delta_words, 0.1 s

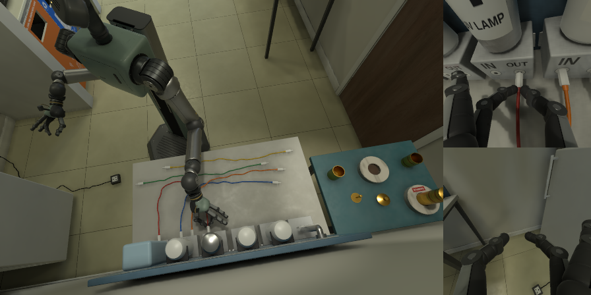R -963 1016 545, -9 35 -93, -100 1 10, 26, tips 0 -23 145, 23 102 129, 0 21 147, -23 103 129. L -121 1088 82, 28 67 -69, -96 24 -15, 3, tips 0 14 145, 23 -91 139, 0 -6 146, -23 -90 139. Base. Camera 1138, -5 92 40, 100 5 0

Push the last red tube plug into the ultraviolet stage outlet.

R right 0 tipaway 0 open 1t500500500i500500500m500500500r500500500 L right 3 down 2 near 15 tipaway 0 close 3t500495498i500494496m500507497r500498499 B500500500
